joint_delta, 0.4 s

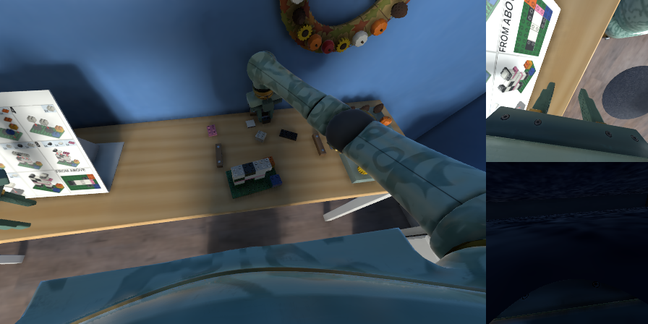R joints 68 8 -52 52 75 -116 62, 622 -156 20, 3 -15 -99, 15 -98 16, 32. L joints 80 101 -91 114 108 -80 -45, 327 515 90, 1 -1 -100, -99 -15 -1, 46. Torso joints 257. Base. Camera 165 -8 532, 47 -6 -88, -13 -99 0

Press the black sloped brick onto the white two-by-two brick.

R490532515579543435527468 L500500500501500499501500
